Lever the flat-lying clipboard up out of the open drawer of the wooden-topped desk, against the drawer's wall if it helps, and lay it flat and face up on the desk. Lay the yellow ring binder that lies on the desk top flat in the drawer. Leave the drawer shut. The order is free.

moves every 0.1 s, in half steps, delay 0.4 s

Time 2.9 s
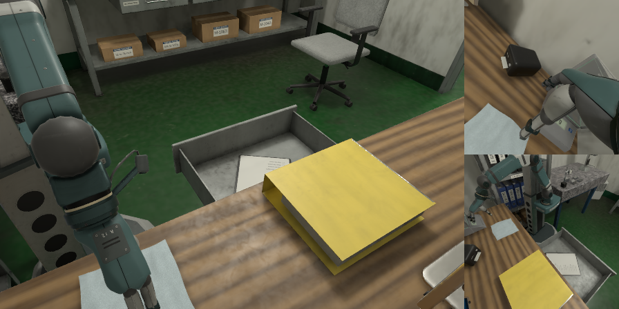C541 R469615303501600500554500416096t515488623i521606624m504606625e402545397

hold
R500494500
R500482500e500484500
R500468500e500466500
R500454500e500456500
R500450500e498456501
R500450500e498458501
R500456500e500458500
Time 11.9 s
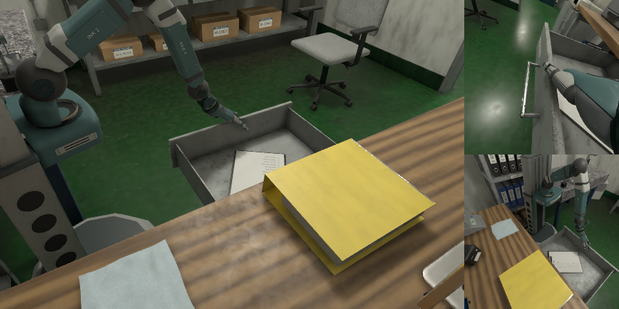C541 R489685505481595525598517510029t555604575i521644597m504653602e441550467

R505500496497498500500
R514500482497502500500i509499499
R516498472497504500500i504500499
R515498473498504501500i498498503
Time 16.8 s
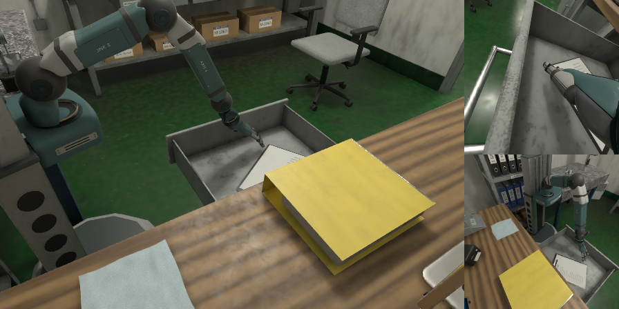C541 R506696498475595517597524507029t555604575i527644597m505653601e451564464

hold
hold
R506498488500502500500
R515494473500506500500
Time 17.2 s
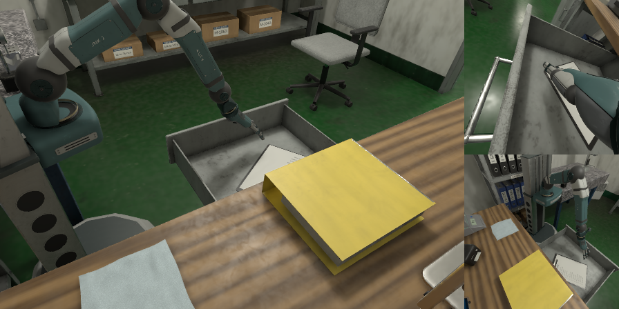C541 R505688497475595517597524507029t555604575i527644597m505653601e448557463

R527490451500510500500
R538490432500514500500
R544494417500518500500
R549498411500520500500
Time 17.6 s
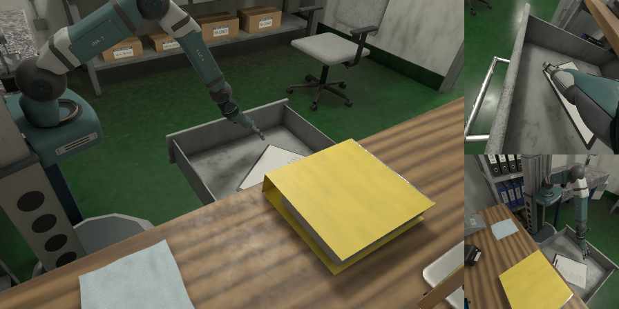C541 R506688495475595517597524506029t555604575i527644597m505653601e448557462

R550506408500520500500
R550514408500520500500
R548516409499518498500
R549516411499518498500
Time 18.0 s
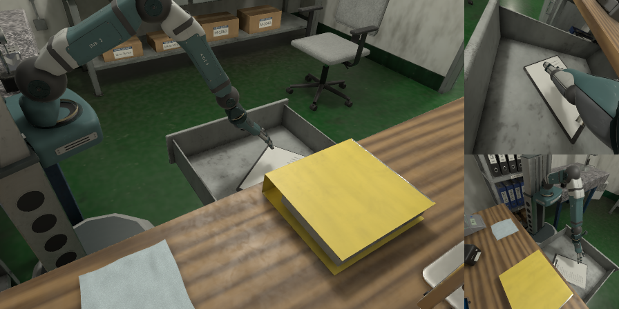C541 R514686481477595520597524495029t555604575i527644597m505653601e451556455

R549514411500518500500
R548518412500516500500
R542526421499514498500
R535534437499510498500
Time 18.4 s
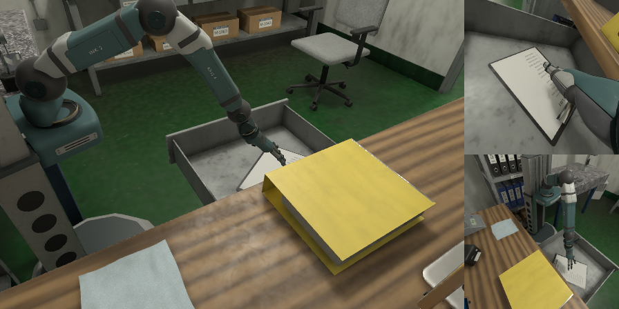C541 R525688462480595523595524481029t555604575i527644597m505653601e455560445

R524540459499508498500
R513542477
R501534492
R490524503
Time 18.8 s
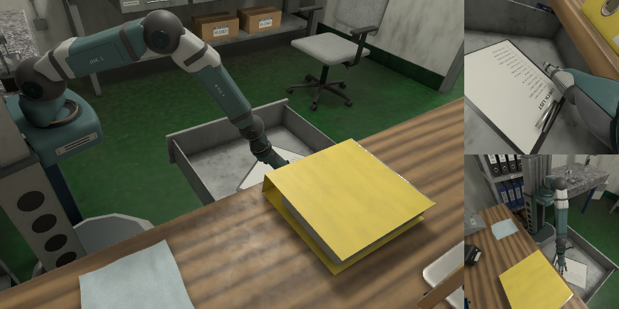C541 R535693445483595525592524470029t555604575i527644597m505653601e460568435

R471512515500498500500
R453504524500494500500
R441500531500492500500m500501500
R439498535500492500500
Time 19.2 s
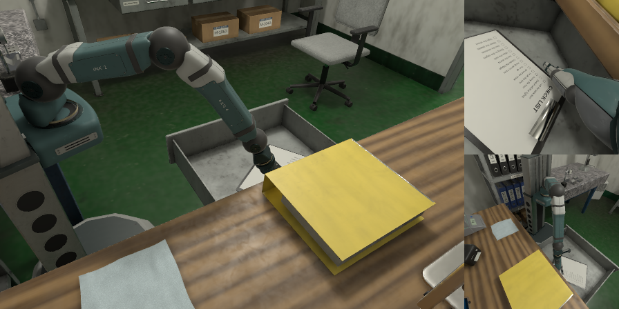C541 R537701441484595525592524468029t555604575i527644597m505653601e462576433

R436500535500494500500m500499502
R432500533500494500500m500499501
R429500530501494502500
R428500525500494503500
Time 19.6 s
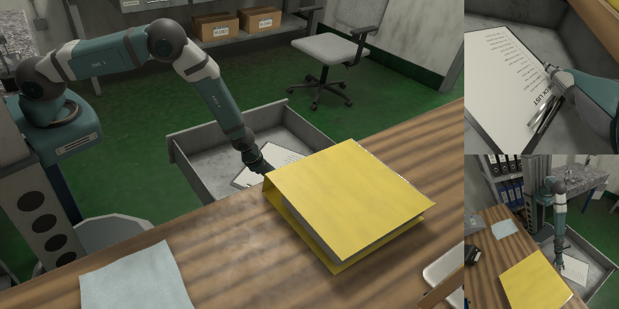C541 R527702446483596524593524472030t555604575i527644597m504655600e461572435

R429502523500494503500m500498502
R429500520500494500500m500497503
R430500517500494500500m500497504
R431500516500494503500
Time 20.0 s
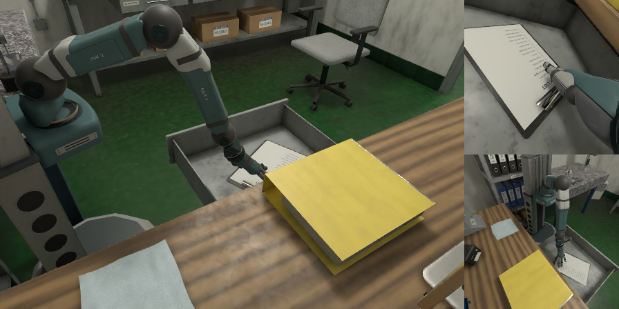C541 R512702452482596524594523476030t555604575i527644597m504655600e459566439

R437502511500496503500m499498503
R444502506m499498502
R449502507501498502500m499499501
R457500506
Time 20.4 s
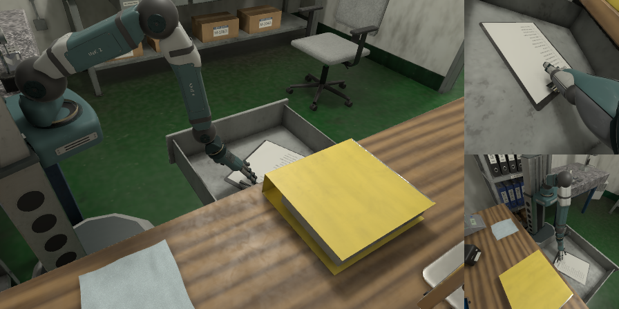C541 R497702456482596523595523481029t555604575i527644597m505654602e456561442

R475488504m499497502
R495472504
R507452502m500499501
R510440503m500502499
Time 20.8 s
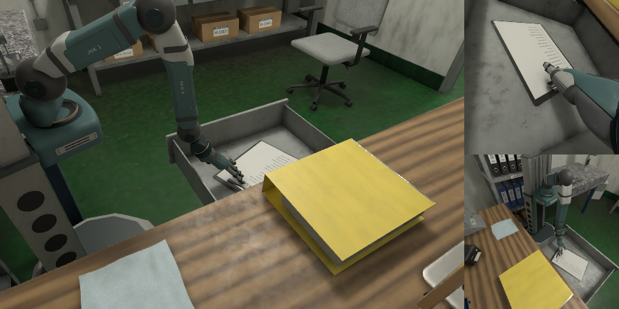C541 R485702457481596522596523483030t555604575i527644597m505654601e455559444

R508446501
R503464500
R503482500
hold
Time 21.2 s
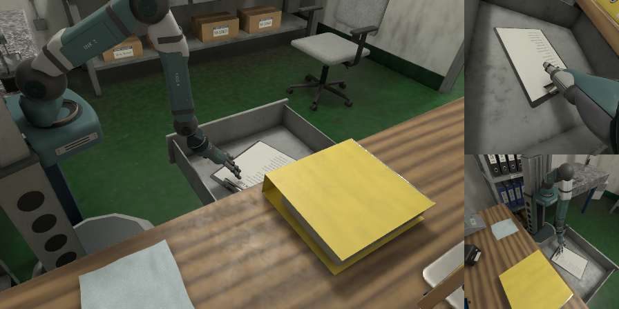C541 R484693457480595523596524483029t555604575i527644597m504653603e450550444

hold
R500500500
Rt501500500
Rt511492504i499495506m500498502
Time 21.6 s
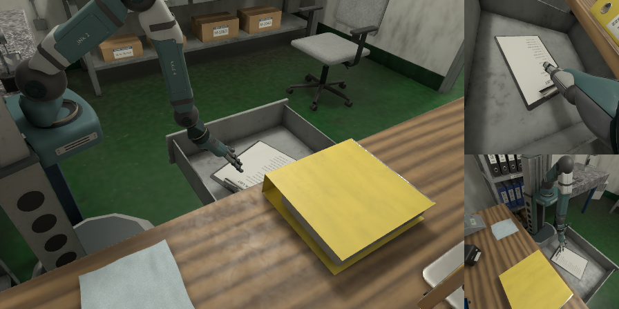C541 R485688457480595522596524483029t555604575i527644597m504653602e447546443

Rt523467520i498488512m500490509
Rt514438538i496473522m500475518
Rt480415545i496473520m500462519
Rt442414530m500465512
Rt449446514i498486507m500478505
Rt466470499
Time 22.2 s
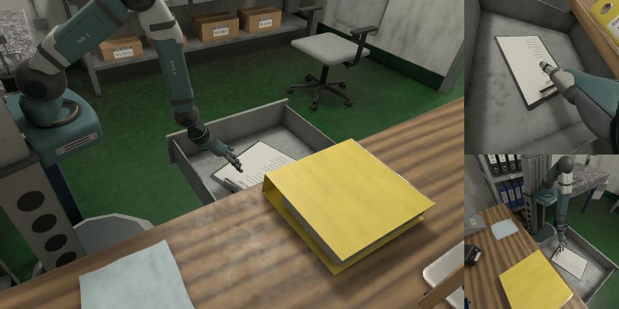C541 R485688457480595522596524483034t567595580i526639603m504650606e447546443

Rt487488497
Rt493494498
hold
R500498500t498506501i500495501m500497500
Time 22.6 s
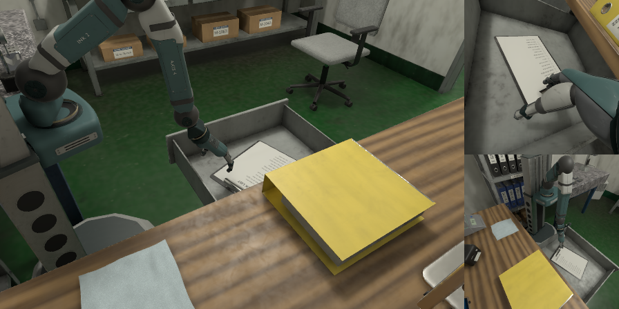C541 R485688457480595522596524483096t525496626i522609623m504607625e447546443

R505490493497496500500t499516501i500484501m500488500
R512480486494490502500i500485501m500488500
R516476482485472504500t500511500i500488500m500488500
R521476481476452508500t500510500i500490500m500488500
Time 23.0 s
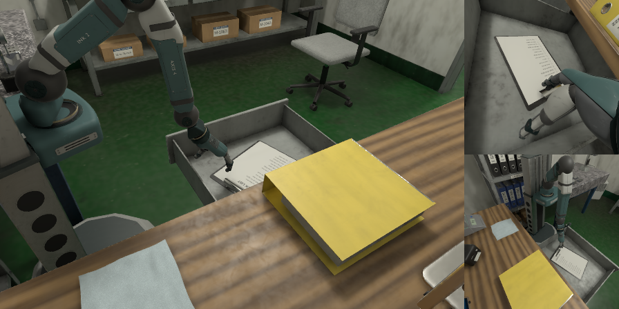C541 R485688457480595522596524483096t516488623i521606624m504606625e447546443

R520484487473436511500t500506500i500495500m500488500
R518492491471428512500t500505500i500495500m500495500
R515496493473424511500t500501500i500499500
R514496492476422511500t501510500i500493500m500498500
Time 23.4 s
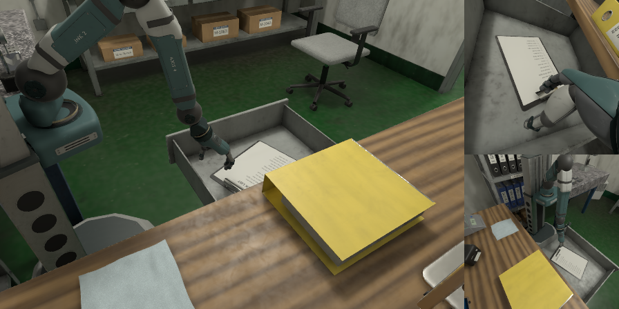C541 R487684454477596515597524491072t515504624i521589625m504593625e445543441

R512496493476422511500t500501500i500499500m500499500
R512498493479420512500t500510499i500493499m500495499
R511498491481420512500t500497500i500502500m500499500
R510498490483420514500
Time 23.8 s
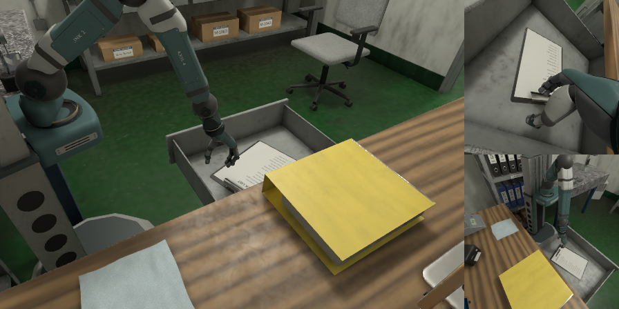C541 R490682451471594481588535534058t515510624i521583625m504584625e445543442

R509496488485420514500
R509496488488420514500
R509496485490420513500i500501500
R510498484493420513500
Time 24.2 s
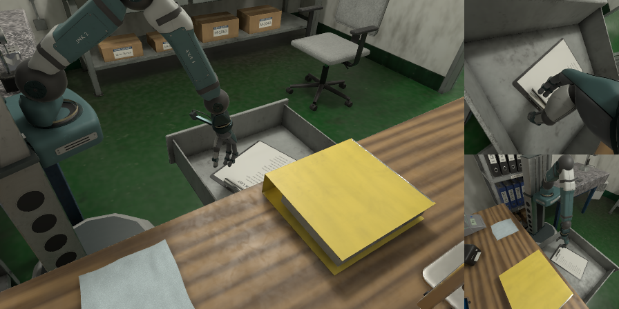C541 R494681448483586452552549570047t515517624i521578625m504581625e446545443

R509496483495420517500
R509494483496420518500
R511494481501420517500
R512494480504418518500
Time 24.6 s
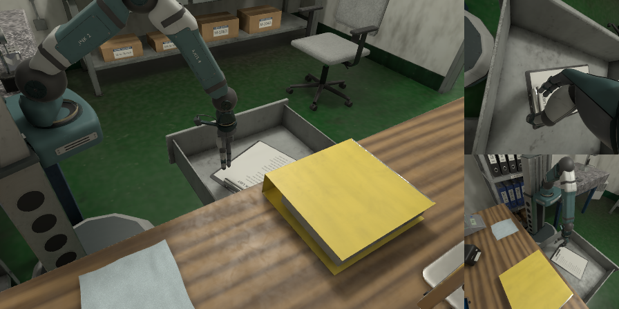C541 R496680445508580441500559580054t515513625i521581626m504582625e448547444

R514496479506420518500
R515496480509422518500
R515502480511426517500
R514512482512432516500
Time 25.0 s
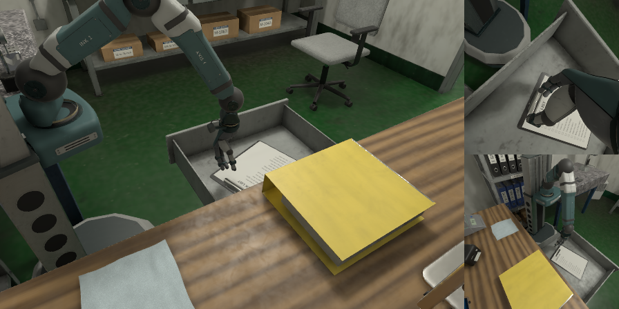C541 R500679441532581451448558563054t515512625i521582626m504582625e449549442

R510524487511450511500
R506532495508472507500
R502524499502488503500
R501510502
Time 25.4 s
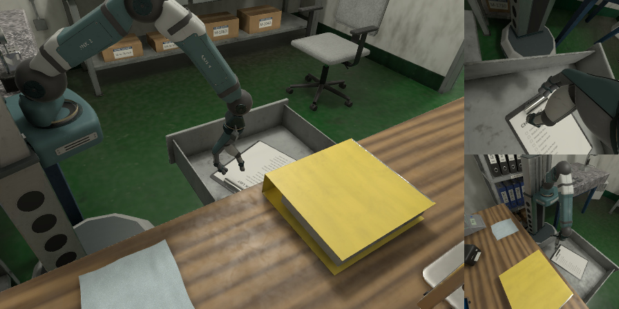C541 R503679438541589479414546525054t515512625i521582626m504582625e451551439

hold
hold
R502512499
R500526497
